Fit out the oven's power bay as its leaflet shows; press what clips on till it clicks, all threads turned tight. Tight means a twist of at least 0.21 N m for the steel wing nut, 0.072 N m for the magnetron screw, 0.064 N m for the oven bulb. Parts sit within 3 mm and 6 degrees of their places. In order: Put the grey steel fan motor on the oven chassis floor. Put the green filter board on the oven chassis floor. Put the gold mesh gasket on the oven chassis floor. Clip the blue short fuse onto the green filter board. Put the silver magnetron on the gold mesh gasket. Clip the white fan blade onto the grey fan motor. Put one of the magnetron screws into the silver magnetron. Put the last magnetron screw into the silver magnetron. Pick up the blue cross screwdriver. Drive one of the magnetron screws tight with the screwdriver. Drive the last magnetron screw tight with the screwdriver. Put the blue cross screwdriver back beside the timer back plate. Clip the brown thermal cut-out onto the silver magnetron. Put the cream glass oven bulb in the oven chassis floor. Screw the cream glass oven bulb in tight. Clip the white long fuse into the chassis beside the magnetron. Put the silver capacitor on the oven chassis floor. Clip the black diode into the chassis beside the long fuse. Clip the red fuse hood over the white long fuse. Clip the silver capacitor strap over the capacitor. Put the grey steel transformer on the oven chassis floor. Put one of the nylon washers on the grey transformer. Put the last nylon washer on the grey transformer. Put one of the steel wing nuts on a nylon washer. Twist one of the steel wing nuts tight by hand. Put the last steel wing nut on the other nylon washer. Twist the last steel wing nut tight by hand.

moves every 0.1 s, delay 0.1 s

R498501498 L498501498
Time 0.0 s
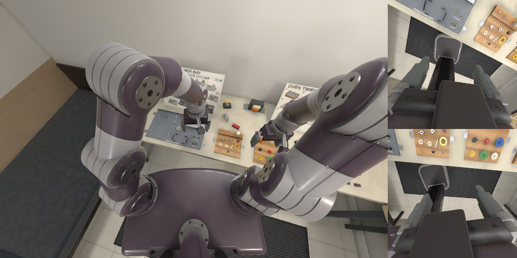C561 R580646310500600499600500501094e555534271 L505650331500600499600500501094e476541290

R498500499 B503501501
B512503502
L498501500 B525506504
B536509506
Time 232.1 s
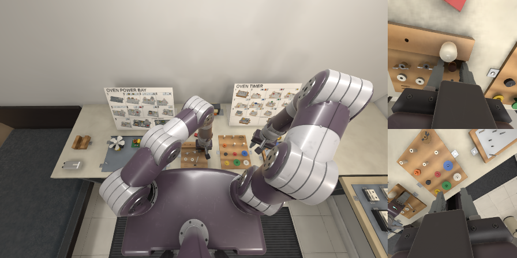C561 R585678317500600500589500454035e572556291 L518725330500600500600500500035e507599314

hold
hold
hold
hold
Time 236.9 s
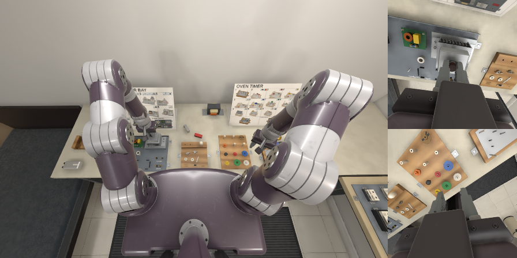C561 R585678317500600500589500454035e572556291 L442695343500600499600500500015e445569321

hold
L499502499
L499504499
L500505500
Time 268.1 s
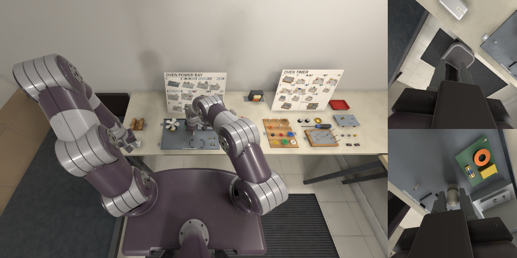C561 R503719366501600499537500593029e520607329 L423680322500600500588500548029e431555308

hold
R501501499500500500496
hold
hold
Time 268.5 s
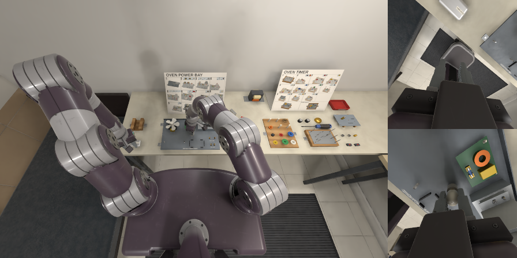C561 R503718366500600500537500593024e520606329 L423680322500600500588500548029e430555308

hold
R501501499500507500496
R501501499500520500500
R501501499500535500500
R501501499500548500500
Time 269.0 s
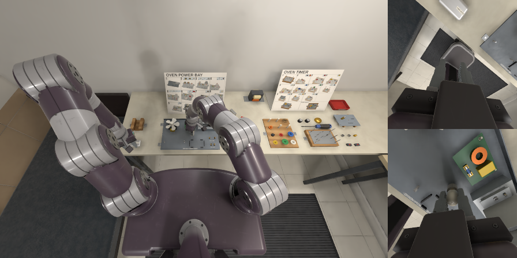C561 R503718366500600500549500587024e520607329 L423680322500600500588500548029e430555308

R501501499499555500500
R501501499499557500500
R501501499500551500500
R501501499500541500500
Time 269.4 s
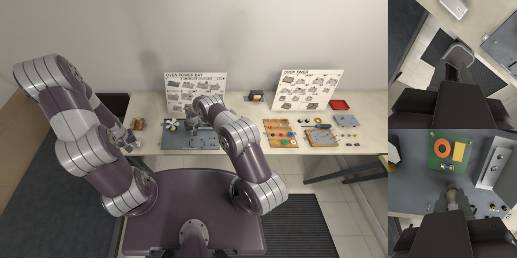C561 R503719366500600500598500517024e520607329 L423680322500600500588500548029e431555308

R501501499500531500500
R501501499500522500500
R501501499500520500500
R501501499500524500500
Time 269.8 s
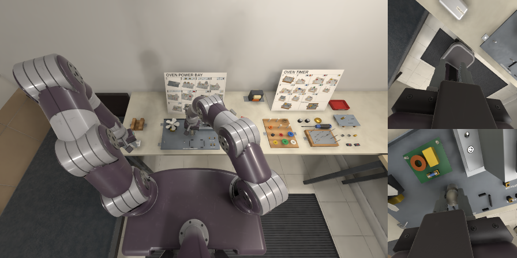C561 R503719366500600500597500477024e520607329 L423680322500600500588500548029e431555308

R501501499500527500500
R501501499500528500500
R501501499500529500500
R501501499500529500500
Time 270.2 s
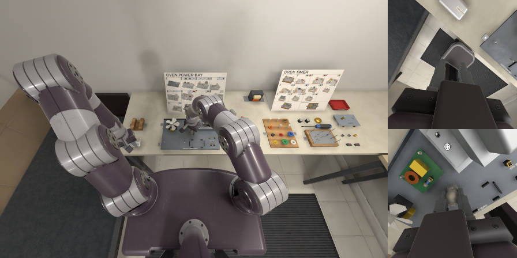C561 R503719366501600500581500442024e520607329 L423680322500600500588500548029e431555308

R501501499500529500500
R501501499500529500500
R501501499500492500500
hold
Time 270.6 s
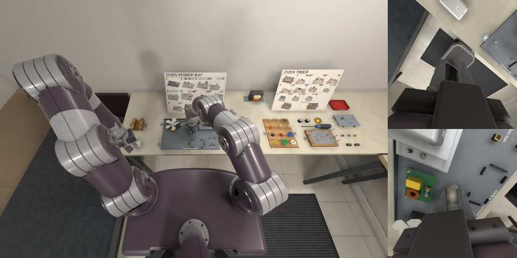C561 R503719366501600500550500413024e520607329 L423680322500600500588500548029e431555308

hold
hold
hold
R501500499500512500500
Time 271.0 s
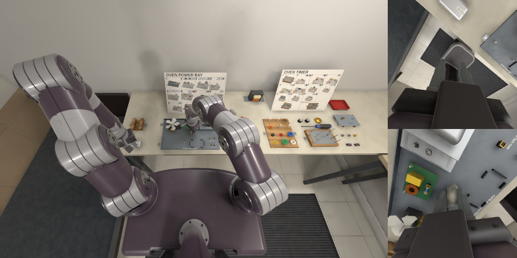C561 R503719366501600500563500423024e520607329 L423680322500600500588500548029e431555308

R502500499500522500500
R502500499500517500500
hold
hold
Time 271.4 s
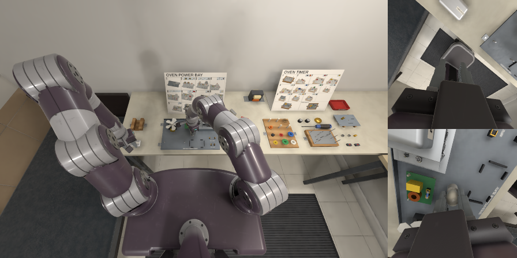C561 R503719366501600500546500411024e520607329 L423680322500600500588500548029e431555308

R501499498500501500513
hold
R501500499
hold
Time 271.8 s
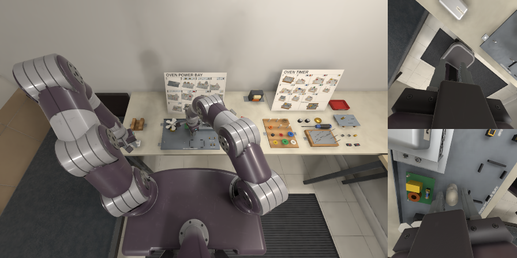C561 R503718366501600500545500411037e520606329 L423680322500600500588500548029e431555308

hold
hold
R501499500
R501490499
R501481499
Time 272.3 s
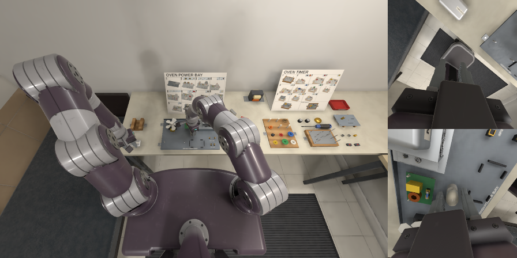C561 R503718366501600500545500411037e520606329 L423680322500600500588500548029e431555308

R503476499
R506473499500499500500
R513469498500498500500
R521467498499497500500
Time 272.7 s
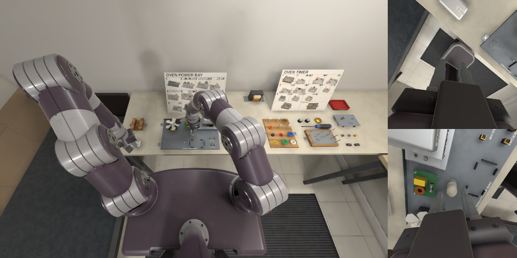C561 R504706366500600501546500411037e522593327 L423680322500600500588500548029e431555308

R535476497499493500500
R547489496500489500496
R553500495500488500500
R555506496499488499496
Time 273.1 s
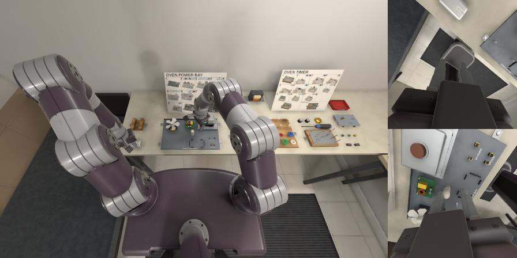C561 R517698365500600501554501416033e530585327 L423680322500600500588500548029e431555308

R554509496499488499500
R554510495500488499496
R554510495500488499500
R553509495500488499496
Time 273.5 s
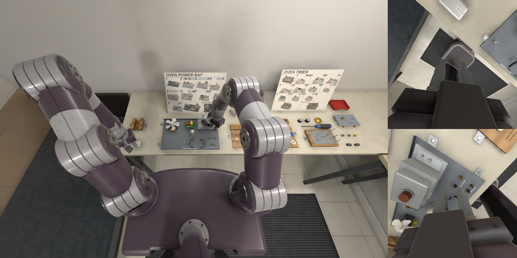C561 R540701363500600500568500427025e544585328 L423680322500600500588500548029e430555308

R554510494500488500500
R554510495501488500496
R554510495501488499500
R553510495500488499500
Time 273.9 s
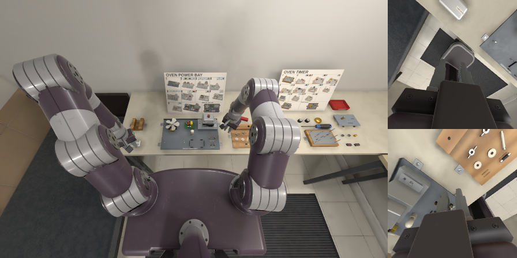C561 R562704361499600500580501440017e559587329 L423680322500600500588500548029e430555308

R553510495500488499500
R553510495500487499500
R549511496500489499500
R542512496500491499500
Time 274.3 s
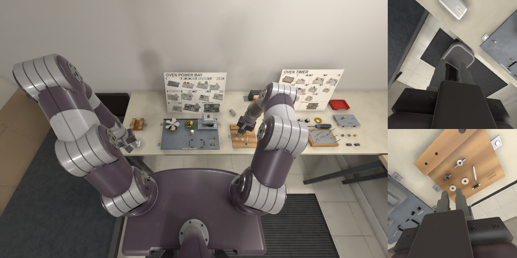C561 R584708360499600500590501456017e574592327 L423680322500600500588500548029e430555308

R531512496501493499500
R520511497501495499500
R510508498
hold
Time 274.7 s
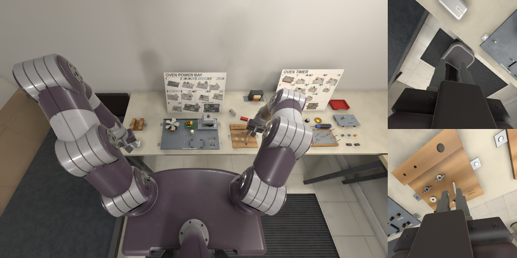C561 R598713359499600500594501466017e582597326 L423680322500600500588500548029e430555308

R500501499500500499500
hold
hold
hold
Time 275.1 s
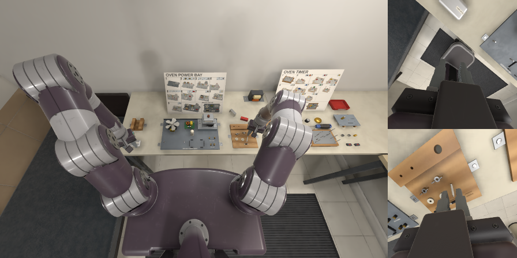C561 R599713358500600500594500467017e583598326 L423680322500600500588500548029e430555308

hold
hold
R499501500
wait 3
R499507498
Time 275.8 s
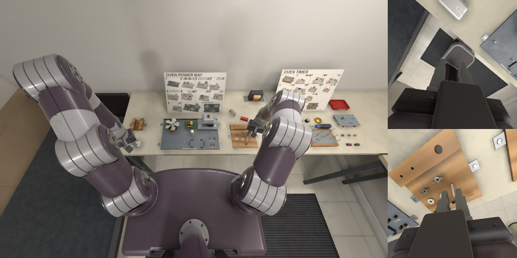C561 R599714359500600500594500466017e583598326 L423680322500600500588500548029e430555308

R498514497
R498518497
R499518498500500499500
R499516499
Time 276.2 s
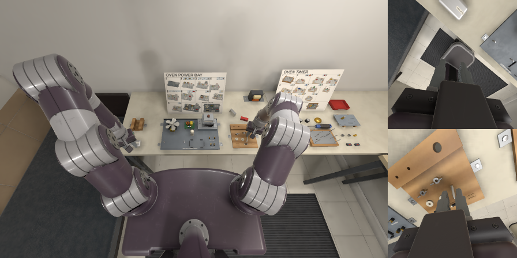C561 R598718358500600500594500466017e583602327 L423680322500600500588500548029e430555308

R500514499
R500511499
R500508499
hold
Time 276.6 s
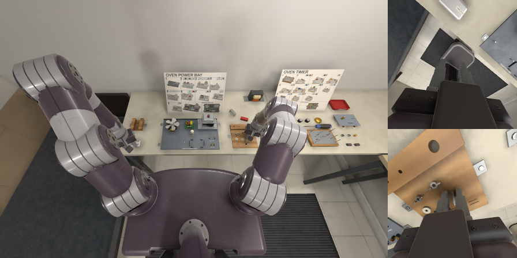C561 R598724358500600500594499467017e583608327 L423680322500600500588500548029e430555308

hold
hold
R499501499
R499502499500500500483
hold
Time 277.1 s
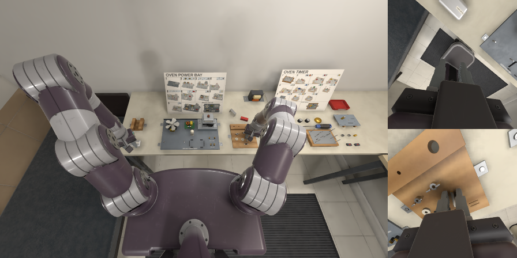C561 R598725358501600500594499467017e583609328 L423680322500600500588500548029e430555308

hold
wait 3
R501500502
R502499504
R502500504
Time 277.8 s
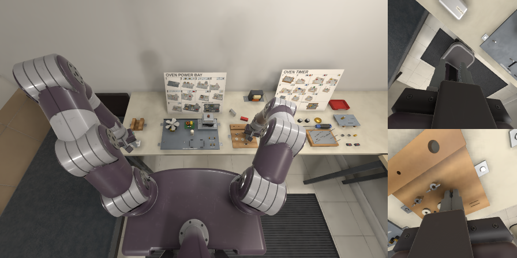C561 R598725359501600500594499467005e583609328 L423680322500600500588500548029e430555308

R502502502
hold
hold
hold
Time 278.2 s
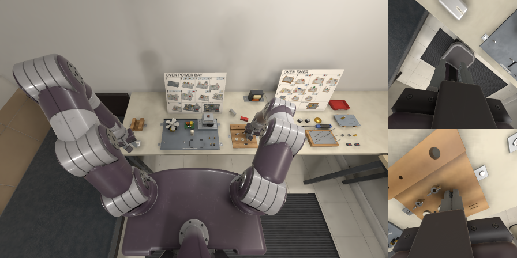C561 R599726360501600500594499467005e583610328 L423680322500600500588500548029e430555308

R500500499500500500510
hold
hold
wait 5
R500497499500501500500
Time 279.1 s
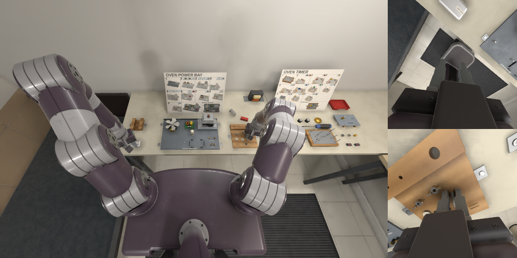C561 R599725360501600500594499467015e583610328 L423680322500600500588500548029e430555308

R500489499500502500500
R500486499500508500500
R499491498500518500500
R500495498500527500500
